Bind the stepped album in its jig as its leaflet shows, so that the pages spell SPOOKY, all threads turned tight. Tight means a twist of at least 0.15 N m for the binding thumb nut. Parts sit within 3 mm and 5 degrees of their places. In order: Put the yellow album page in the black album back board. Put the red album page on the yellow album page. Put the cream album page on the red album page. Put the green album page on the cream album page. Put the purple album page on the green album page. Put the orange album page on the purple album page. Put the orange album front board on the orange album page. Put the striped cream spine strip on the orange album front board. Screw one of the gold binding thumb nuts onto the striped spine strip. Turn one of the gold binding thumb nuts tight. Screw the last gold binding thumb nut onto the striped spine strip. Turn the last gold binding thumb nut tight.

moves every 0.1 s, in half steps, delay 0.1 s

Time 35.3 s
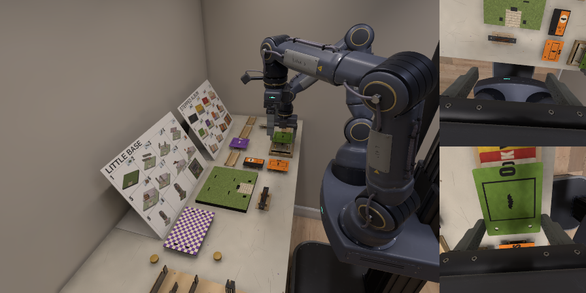C532 R567649493500600500595500468090e628542492 L540591424500600500529500596110e581538357

R501516496
R501514498
R502514500
R502516500
R502518500e489508513
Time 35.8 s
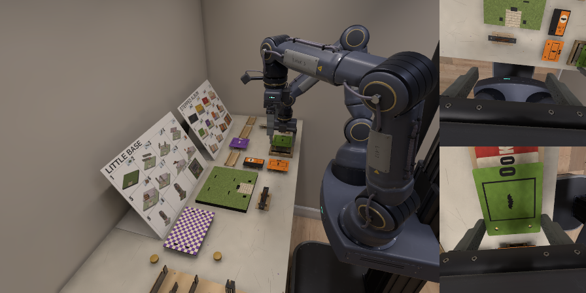C532 R567654493500600500595500468089e625543493 L540591424500600500529500596110e581538357

R500518500
R501518498
R501514498
R502508500
R502502500
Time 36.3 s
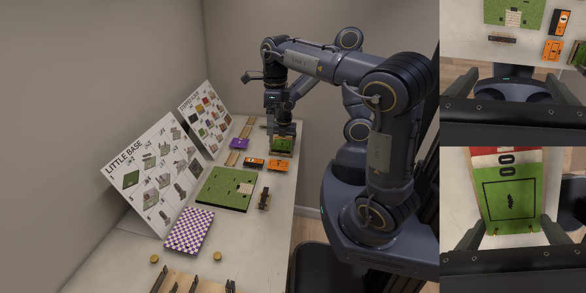C532 R567659493500600500595500468089e622544496 L540591424500600500529500596110e581538357

hold
hold
R500498498500500500510
R500498498500500500509
hold
hold
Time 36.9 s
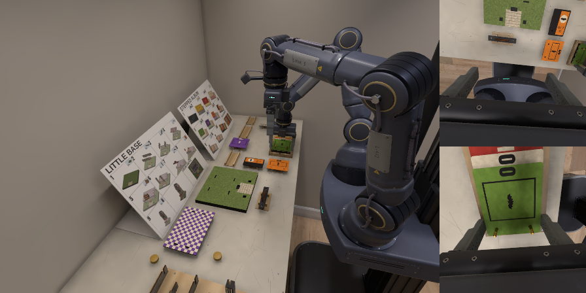C532 R566659493500600500595500468089e621545496 L540591424500600500529500596110e581538357

hold
hold
R502490500
R502474500
R482462504
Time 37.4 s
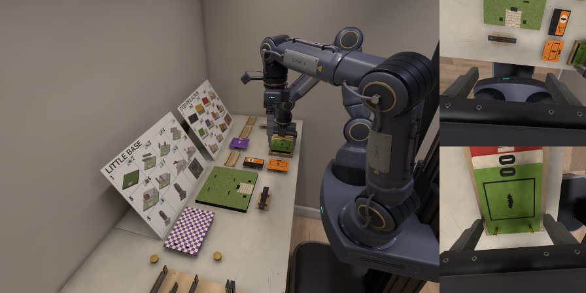C532 R566658493500600500595500468098e622544496 L540591424500600500529500596110e581538357

R452454516
R424464525
R407482531
R399496533
R399500533
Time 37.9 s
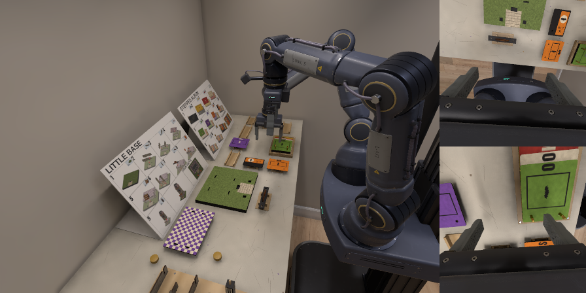C532 R548650499500600500595500468098e616546497 L540591424500600500529500596110e581538357

R399498533
R399498533
R405504531
R422514525e435550514
R445522517
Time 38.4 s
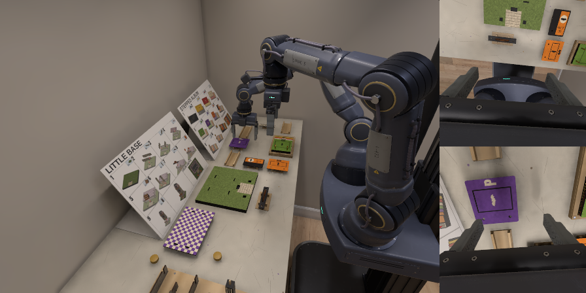C532 R522651507501600500595499468098e594558501 L540591424500600500529500596110e581538357

R473524508
R492518502
hold
hold
hold
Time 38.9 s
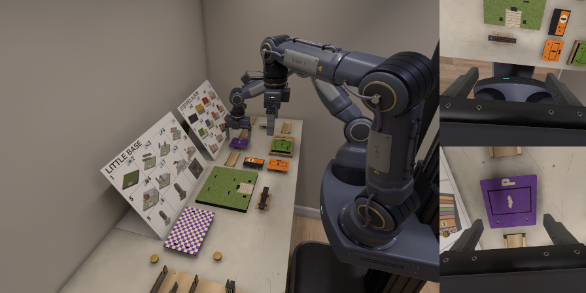C532 R516655509500600500595500468098e587564503 L540591424500600500529500596110e581538357

R500512498500498500500
R500526498
R500530498500498502500
R502526500
R502514500
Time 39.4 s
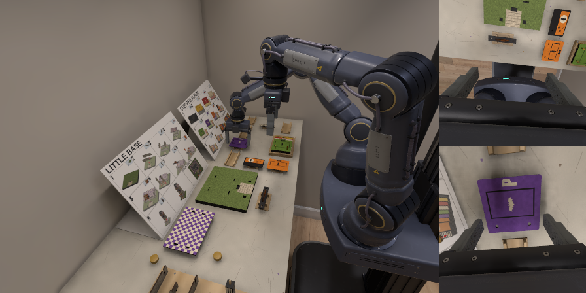C532 R515661509499600500595501469098e586566503 L540591424500600500529500596110e581538357

hold
hold
R502498500500500500490
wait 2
R501498498
R501496498
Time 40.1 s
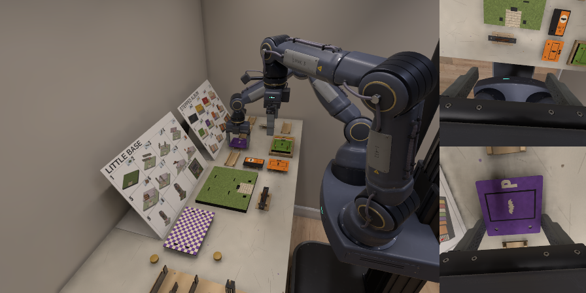C532 R516662509499600500595501469090e585566504 L540591424500600500529500596110e581538357

R501484498
R502466500
R506442499
R517424494
R548436484
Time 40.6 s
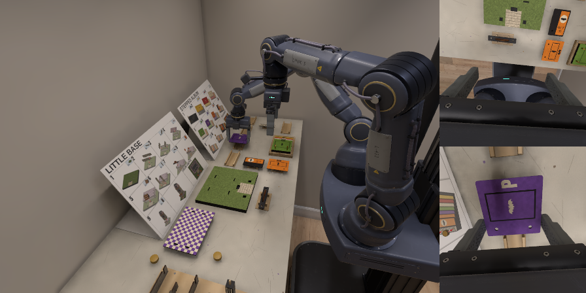C532 R516653509499600500595501469090e588564503 L540591424500600500529500596110e581538357

R579464477
R596486473e575456496
R600494472
R598498472
R598500472
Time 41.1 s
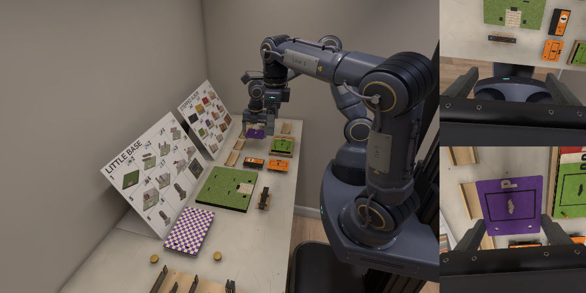C532 R538646503499600500595501469090e606551500 L540591424500600500529500596110e581538357

R600500472
R598498472
R587498475
R571500479
R544506485
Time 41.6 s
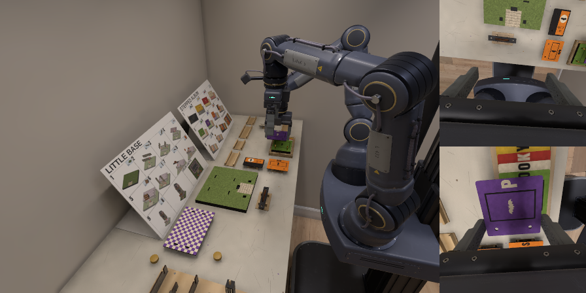C532 R563646496499600500595501469090e626543494 L540591424500600500529500596110e581538357

R523512492
R508508498
hold
hold
hold
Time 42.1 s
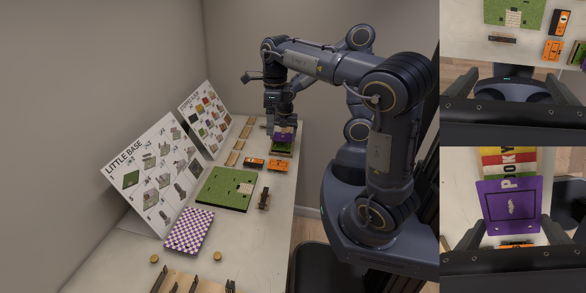C532 R567648495499600500595501469090e630542492 L540591424500600500529500596110e581538357

R498504490500500500493
R496508484
R497514486
R498516492500500500504
R500516498
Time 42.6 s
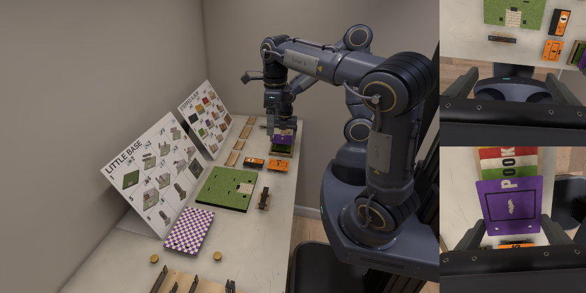C532 R567651493500600500595500469089e628542493 L540591424500600500529500596110e581538357

R502514500
R502516500
R501518498
R501522498
R501524498
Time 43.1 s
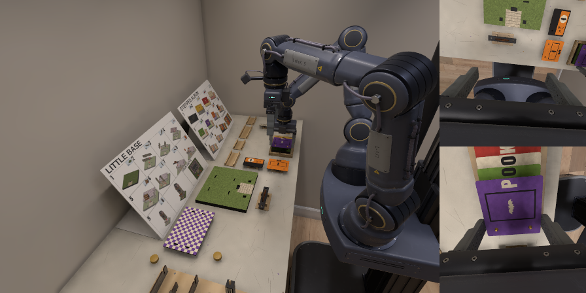C532 R566656493500600500595500469089e624543494 L540591424500600500529500596110e581538357

R502516500
hold
hold
R502500500500500500510
R502500500500500500509
hold
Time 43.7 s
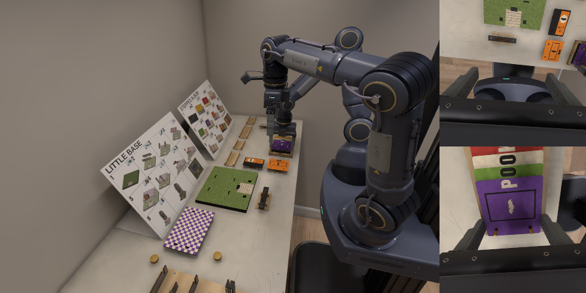C532 R566659493500600499595500469090e622544496 L540591424500600500529500596110e581538357

hold
R501492498
R501478498
R496464484
R486456460
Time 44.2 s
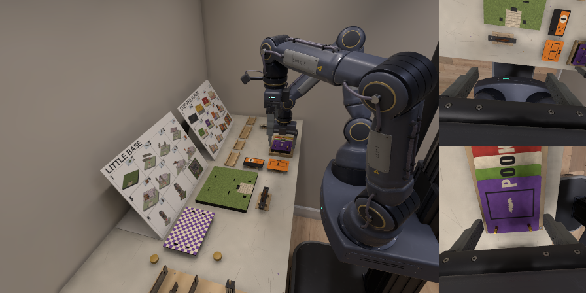C532 R567656492500600500595500469098e623544495 L540591424500600500529500596110e581538357

R480464435
R474482418
R472496408
R471498406
R476504415e445510495
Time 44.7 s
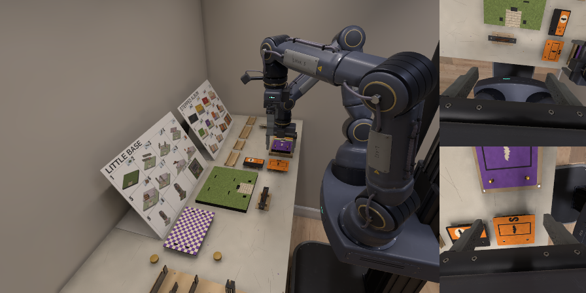C532 R560650473500600500595500469098e620543492 L540591424500600500529500596110e581538357

R480518433500500500500
R488526458
R495524479
R501516494
hold
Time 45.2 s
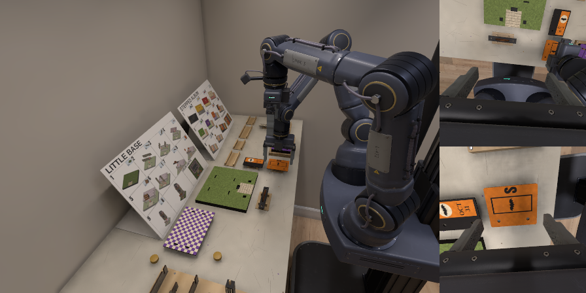C532 R556655460500600500595500469098e608545490 L540591424500600500529500596110e581538357

hold
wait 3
R502500501
hold
hold
hold
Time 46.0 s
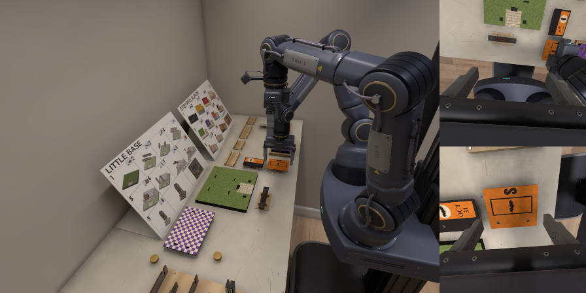C532 R556656460500600500595500469098e607545490 L540591424500600500529500596110e581538357

R500512498
R499526496502502500500
R501530498
R502524500
R502512500
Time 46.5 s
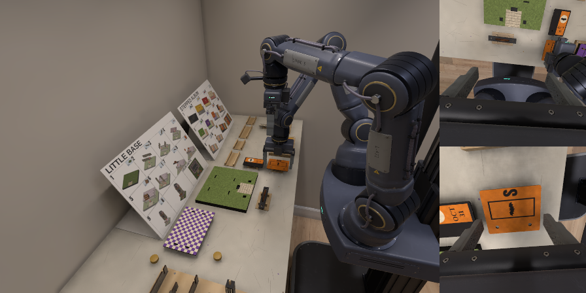C532 R556661460501600501595500468098e603547490 L540591424500600500529500596110e581538357

hold
hold
R502498500500500502490
hold
hold
hold
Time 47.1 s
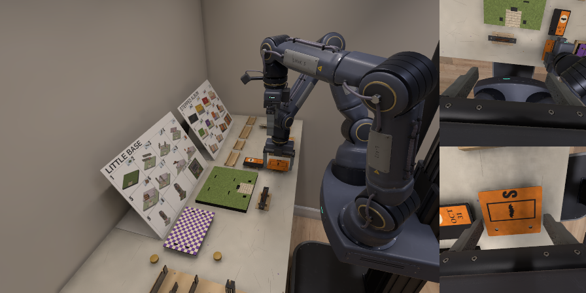C532 R556662460500600501595501468098e602547489 L540591424500600500529500596110e581538357

R501496498
R501482498
R502464501
R505438511
R510422524
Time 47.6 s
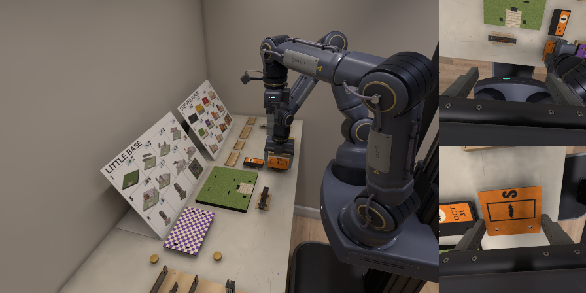C532 R556658460499600501595501468090e605546489 L540591424500600500529500596110e581538357

R519440555
R529472586
R535492601
R535498601
R533500593
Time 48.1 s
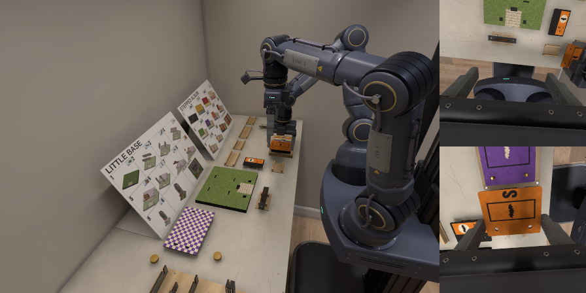C532 R561646477499600500595501468090e624542491 L540591424500600500529500596110e581538357

R529502577
R518506551
R510512524
R504510507
hold
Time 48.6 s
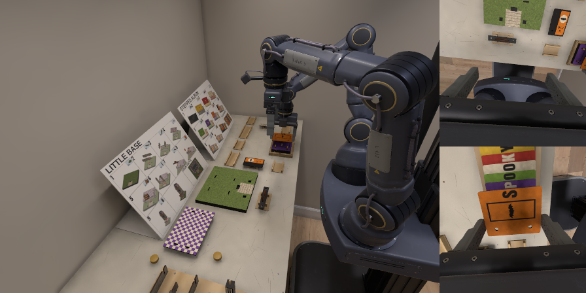C532 R567648495500600500595501468090e630542492 L540591424500600500529500596110e581538357

hold
hold
hold
R498502492500502500493
R496506484
R499512486500500498500
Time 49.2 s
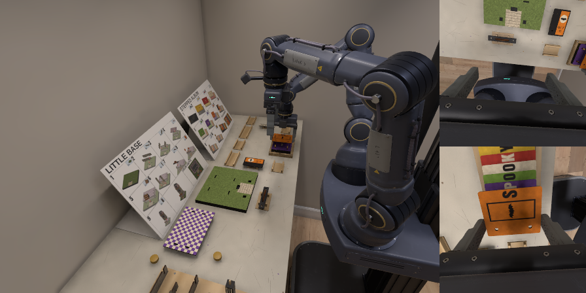C532 R567649494500600501594501467090e629542492 L540591424500600500529500596110e581538357

R500516492
R499516496
R500514498
R502516500
R502518500
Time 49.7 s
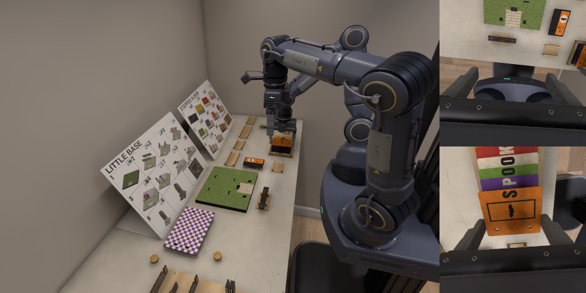C532 R566653493501600500595499468089e625543494 L540591424500600500529500596110e581538357

R502518500
R501518498
R501512498
hold
hold
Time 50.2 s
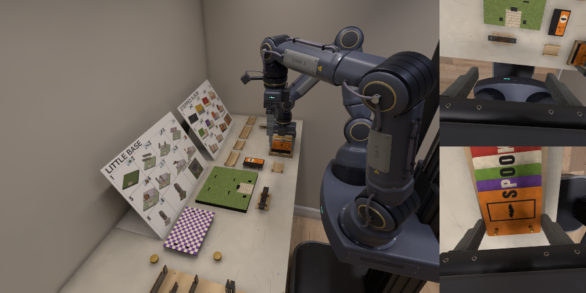C532 R566658493500600500595500467089e622544495 L540591424500600500529500596110e581538357

R502498500500500500510
R502498500500500500509
hold
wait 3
R500496498
R499484496
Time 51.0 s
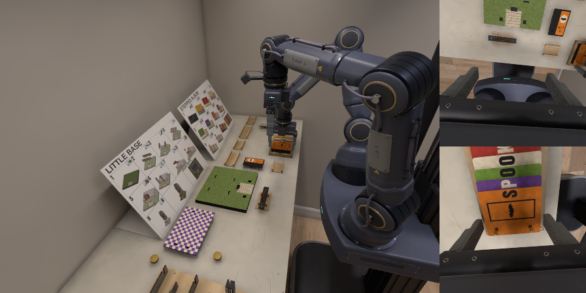C532 R567658493501600500595500467098e622544495 L540591424500600500529500596110e581538357

R492468492
R467462475
R438466457e466508506
R419480445
R412492441
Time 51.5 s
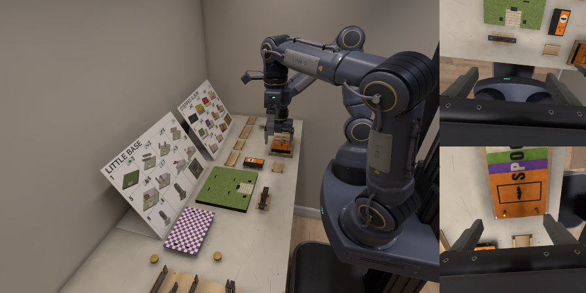C532 R559651488500600500595500467098e620544494 L540591424500600500529500596110e581538357

R411498437
R413502439500498502500
R423510445
R438518457
R465524475
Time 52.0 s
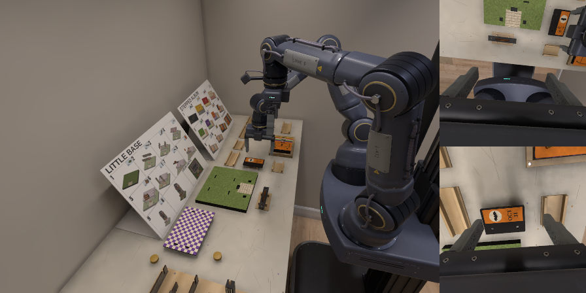C532 R534651471501600501595500468098e595552491 L540591424500600500529500596110e581538357

R487524491
R500514500
hold
hold
hold
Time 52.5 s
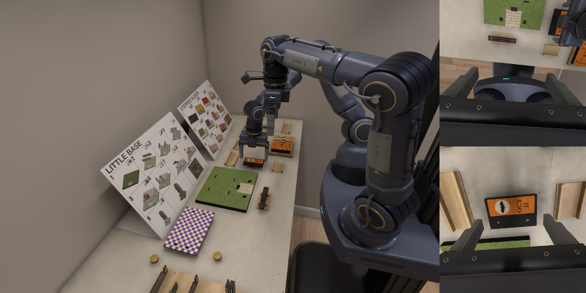C532 R531656469500600501595500468098e592553491 L540591424500600500529500596110e581538357

R500512498
R499526496498500500500
R499530496
R502524500
R502514500
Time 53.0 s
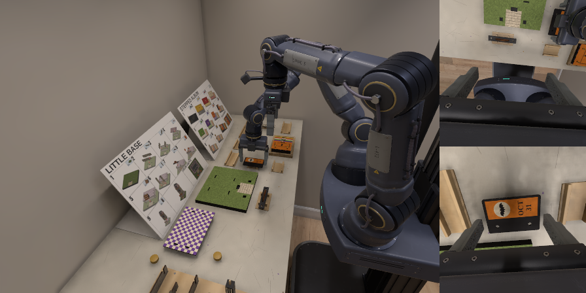C532 R530661468500600500595500468098e589555491 L540591424500600500529500596110e581538357

hold
hold
hold
R502498500500500500490
hold
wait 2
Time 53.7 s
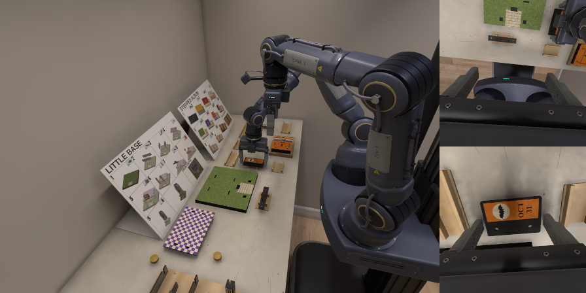C532 R530662468500600500595500468092e588556491 L540591424500600500529500596110e581538357

R502490500
R502476500
R504452501e526486506
R512426505e543478506
R532430521
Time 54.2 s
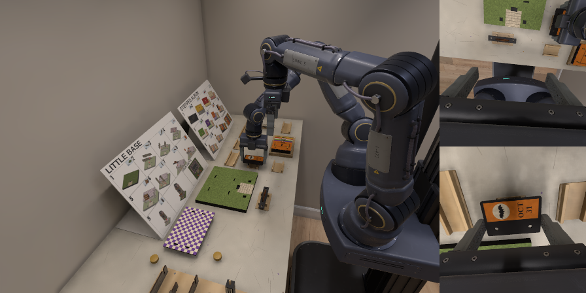C532 R530657469500600500595500468090e591554491 L540591424500600500529500596110e581538357

R559456539
R579480555
R587492561
R589498561
R588500559
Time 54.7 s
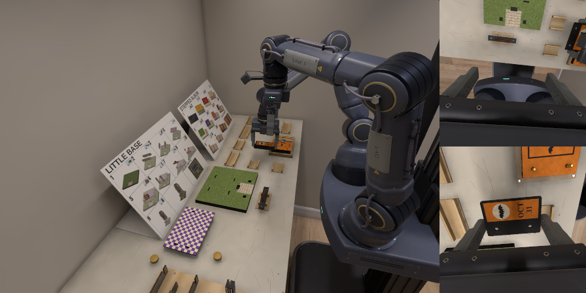C532 R546646480500600500595500468090e611546494 L540591424500600500529500596110e581538357

R581500555
R569500547
R554504536
R529510520
R514510507
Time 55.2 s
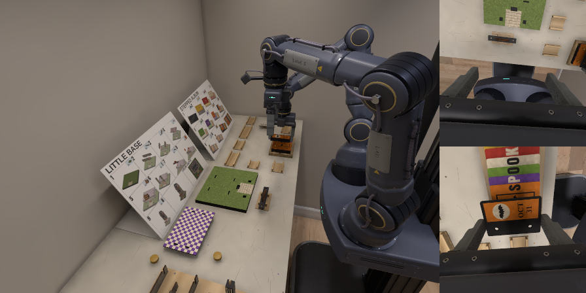C532 R566647494500600499595500468090e629542492 L540591424500600500529500596110e581538357

hold
R502500500
hold
hold
R498502490500500500493
R496508482
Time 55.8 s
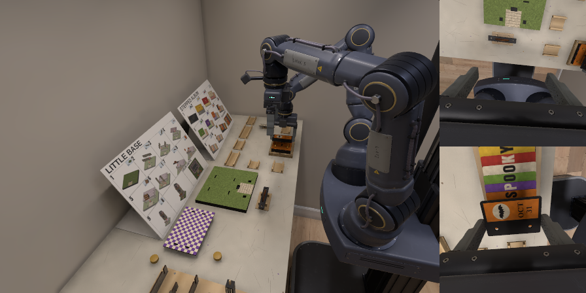C532 R567648495500600500595500468090e630542493 L540591424500600500529500596110e581538357

R497514486
R500516492502500501504
R501516498
R501514498
R502516500
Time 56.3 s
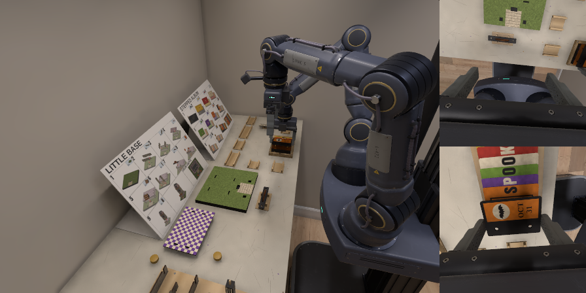C532 R566652493500600500595501468089e627543493 L540591424500600500529500596110e581538357

R502516500
R501516498
R501514498
R502508500
R502502500
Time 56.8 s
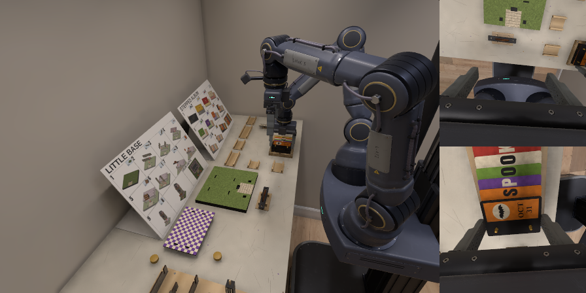C532 R566657492500600500595501468089e623544495 L540591424500600500529500596110e581538357

hold
R500500500500500500500
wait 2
R502500500500500500510
R501500498500500500509
hold
